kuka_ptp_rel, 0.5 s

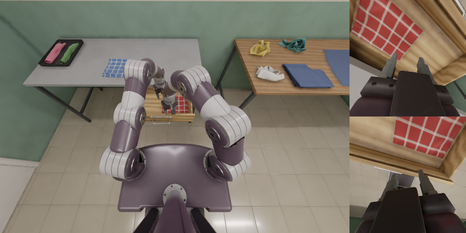R joints -32 33 37 77 -2 31 6, 430 34 814, 3 0 -100, 46 -89 2, 56. L joints -10 70 -16 84 0 40 -143, 565 97 810, 3 -1 -100, -45 89 -2, 56. Torso joints 667. Base. Head 0 62. Camera 7 1 1524, 47 0 -88, 0 -100 0

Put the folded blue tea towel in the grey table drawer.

R: PTP_REL {A1 -1.71, A2 -0.14, A3 -0.01, A4 0.26, A5 1.15, A6 0.65, A7 6.87}
L: PTP_REL {A1 0.22, A2 0.54, A3 0.01, A4 -1.34, A5 -0.39, A6 2.08, A7 -5.45}
